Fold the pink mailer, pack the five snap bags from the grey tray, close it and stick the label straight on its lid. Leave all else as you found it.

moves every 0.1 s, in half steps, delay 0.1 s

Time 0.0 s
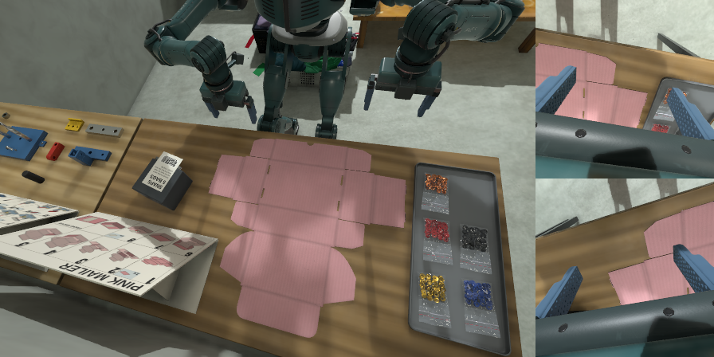C564 R453649370500600500596500471110e402619420 L555634355500600501596500472110e610613394

hold
R500494500 L500494500
R500482500e500482500 L500482500e500482500
R500464500e500464500 L500464500e500464500
R500450500e500452500 L500450500e499452498
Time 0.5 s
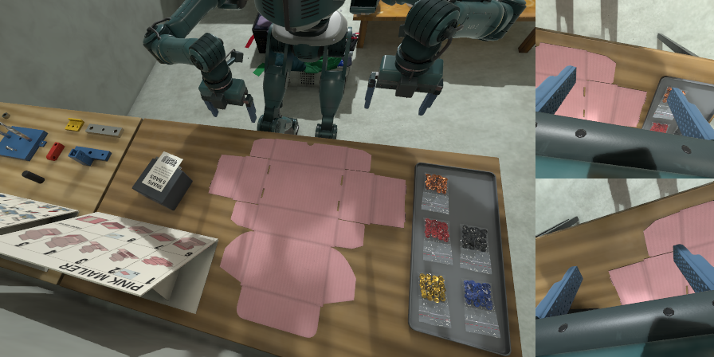C564 R453646370500600500596500471110e402618420 L555632355500600501596500472110e610611394

R500448500e502450499 L500446500e499452498
R500448500e502450499 L500448500e499452498
R500456500e500454500 L500456500e500454500
R500470500e498464501 L500470500e504460502
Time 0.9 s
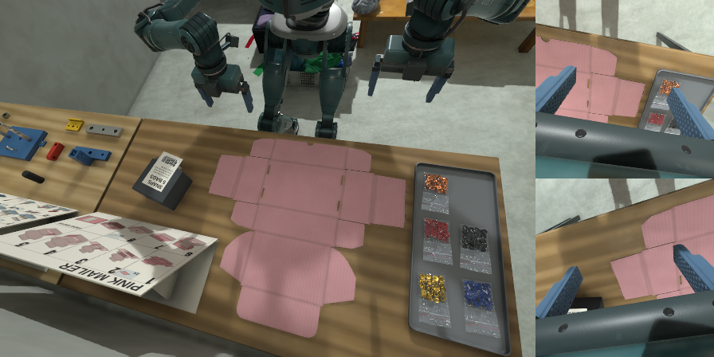C564 R453635370500600500596500471110e402607420 L555621355500600501596500472110e609601393

R500488500
hold
hold
hold
